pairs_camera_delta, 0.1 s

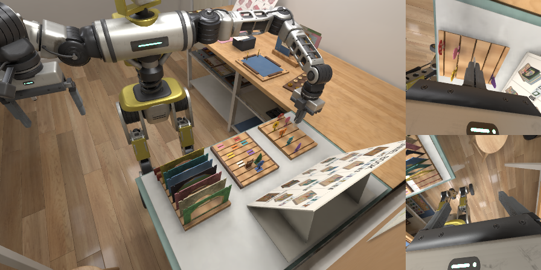R -359 -48 525, -2 68 73, -92 27 -27, 110. L 388 -63 883, -2 68 73, 50 64 -58, 1. Base. Camera 700, 2 -68 -73

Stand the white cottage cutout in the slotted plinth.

R: position x=+0 y=+0 z=+0 | L: position x=-32 y=-2 z=-35 rotation rx=+0.1 ry=-0.1 rz=+0.1 grip=-1 | base forward=+0 left=+0 turn_left=+0.0
